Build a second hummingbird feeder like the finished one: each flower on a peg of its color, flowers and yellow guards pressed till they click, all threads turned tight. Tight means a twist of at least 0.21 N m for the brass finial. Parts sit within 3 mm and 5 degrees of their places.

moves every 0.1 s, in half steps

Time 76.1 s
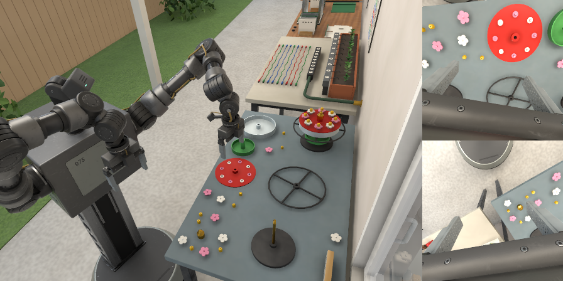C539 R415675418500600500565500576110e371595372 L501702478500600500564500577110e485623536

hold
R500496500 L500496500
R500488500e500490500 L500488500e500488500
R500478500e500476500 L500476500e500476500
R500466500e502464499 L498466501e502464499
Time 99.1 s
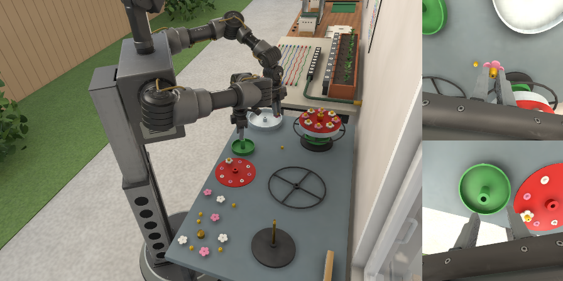C539 R512731536496600499514500401046e527640482 L561718560510598486582500558014e512617601

R524516532501526491500 L499500498
R510518509
hold
hold
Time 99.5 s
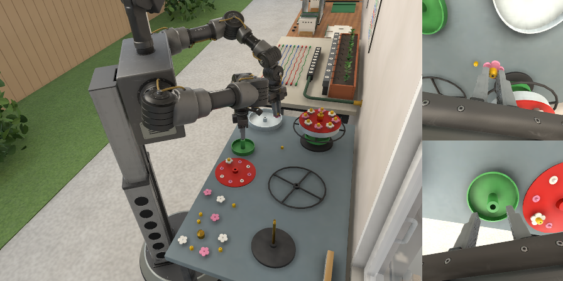C539 R515734540500600500503500400046e525641486 L561718559510598486582500558014e512617601

hold
R500514500
R500528500500500500489
R499540498
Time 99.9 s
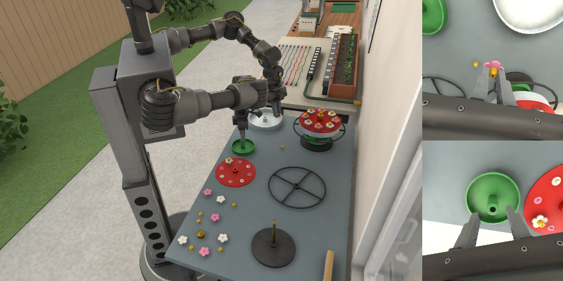C539 R515737541500600500503500400046e524643486 L561718559510598486582500558014e512617601

R502540499
R499530498
R500514500500500500465
hold
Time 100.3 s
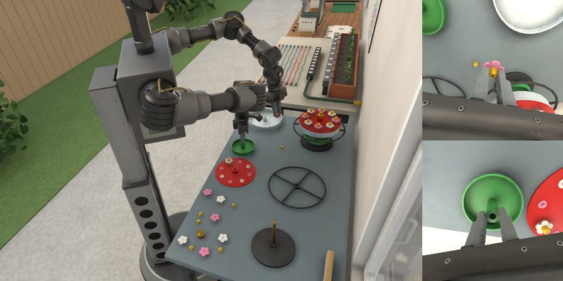C539 R516742540500600500503500400022e523647486 L561718559510598486582500558014e512617601

hold
hold
R500500500
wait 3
R500498500
R499486498
R500472494
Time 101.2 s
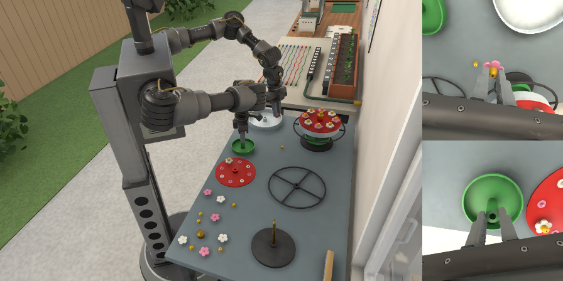C539 R516741540500600500503500400022e523646486 L561718559510598486582500558014e512617601

R502458465e533468467
R507450431
R512448398500502500500e562458407
R512448383e560442401 L499500496
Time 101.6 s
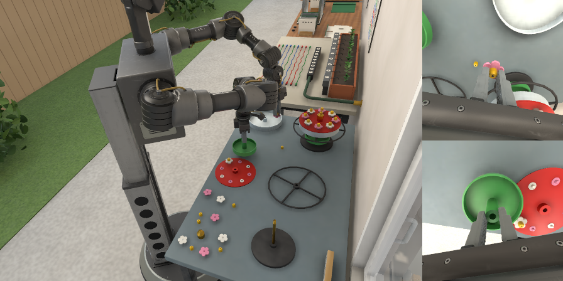C539 R517733529500600500502500400022e531640476 L561718560510598486582500558014e512617601

R511450373e555440393 L490502489
R510452371e545428396 L474506482500502500500
R510456371e536438389 L449510465500506500500
R512456370e528442383 L426516448500510500500
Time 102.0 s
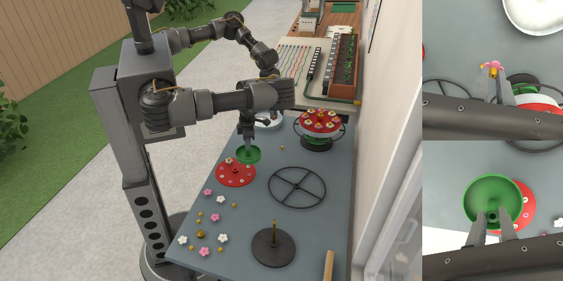C539 R519723505500600500502500400022e541627455 L556719556510598486583500556014e511617602

R511456368500502500500 L406522430500520500500
R511458368 L394526419500532500500
R511458368 L389528417501540502500e516514469
R511458368 L390528419501544502500e518512457
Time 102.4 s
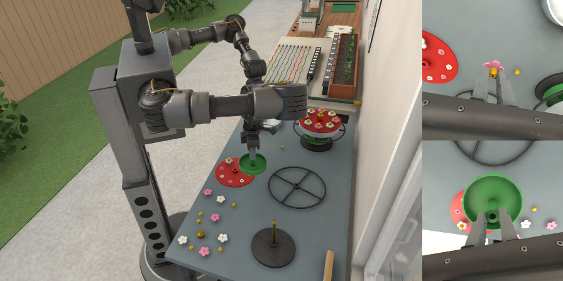C539 R522714476501600501501501400022e543619429 L534725539507599484593499537014e513620599

R511458368 L390530419499544503500e520522444
R511460368498502501500 L390532419498544501500e519530442
R512460370 L390534421500542500500
R512460370 L388534422500544500500
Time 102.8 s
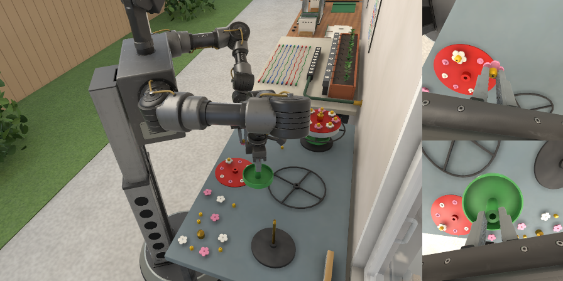C539 R524706450500600500500500400022e537612400 L513732523502599483600500508014e517625587

R512460370 L390536421500544500500
R512462370e411476362 L393540422500544500500e511550402
R510466381500502500500e409480386 L404544431500540500500
R509470397 L417544441500536500500e493566422
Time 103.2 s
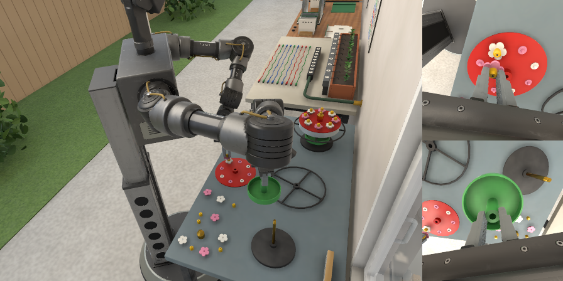C539 R526699428500600501500501400022e520607373 L495739510497599483598500482014e519635568

R506478428 L443538461500524500500e487568460
R504484454498500501500 L466530478498514501500e487552481
R504492482 L487518494e493524492
Le497510497
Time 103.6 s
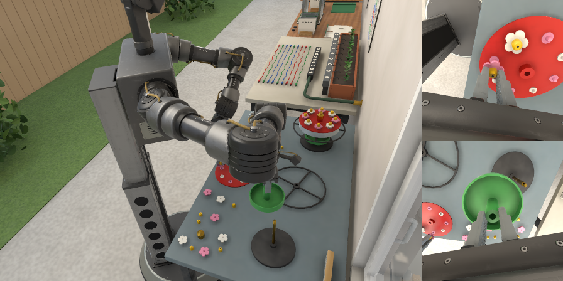C539 R527696417500600500499500400022e511606363 L486745504495598483595500470014e517645563

hold
hold
hold
L500500500
